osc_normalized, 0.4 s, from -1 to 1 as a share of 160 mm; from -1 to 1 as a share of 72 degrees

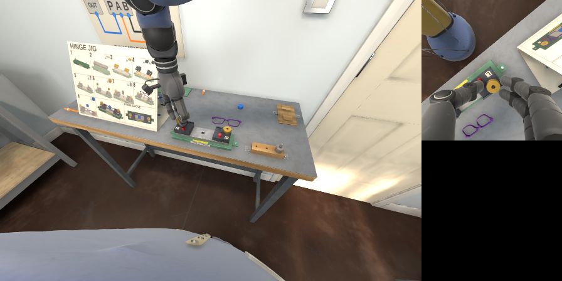R 471 298 83, 1 -1 -100, 57 82 0, 32, tips 0 -28 177, 15 26 179, -15 27 179. Base. Camera 128 29 425, 61 25 -75, 38 -93 0

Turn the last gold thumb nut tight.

[0.008, -0.003, 0.015, 0.000, 0.002, 0.360, 0.59, 0.000, 0.000, 0.000, 0.000, 0.000, 0.000, 0.000, 0.000, 0.000, 0.000, 0.000, 0.000]
